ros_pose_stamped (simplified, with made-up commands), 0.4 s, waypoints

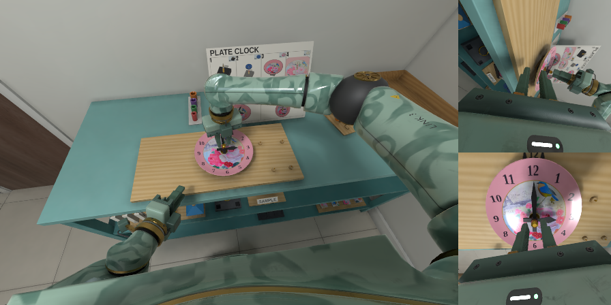R 500 -41 101, -1 -1 -100, 22 -97 1, 24. L 341 110 79, 82 -37 -44, 40 -19 90, 20. Base. Head -8 56. Camera 130 -10 581, 56 -8 -83, -14 -99 0
right_pose: {position: {x: 0.4999, y: -0.0413, z: 0.1014}, orientation: {x: 0.994, y: 0.112, z: -0.004, w: 0.007}}
right_gripper: {position: 0.0240}
left_pose: {position: {x: 0.3409, y: 0.1099, z: 0.0788}, orientation: {x: 0.717, y: 0.456, z: 0.290, w: 0.441}}
left_gripper: {position: 0.0201}
base: {forward: 0.0000, left: 0.0000, turn_left: 0.000}
head: {pan: -0.137, tilt: 0.973}

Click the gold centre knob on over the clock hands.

right_pose: {position: {x: 0.5000, y: -0.0419, z: 0.0884}, orientation: {x: 0.994, y: 0.112, z: -0.004, w: 0.006}}
left_pose: {position: {x: 0.3408, y: 0.1099, z: 0.0786}, orientation: {x: 0.718, y: 0.453, z: 0.289, w: 0.442}}
base: {forward: -0.0001, left: -0.0002, turn_left: 0.000}
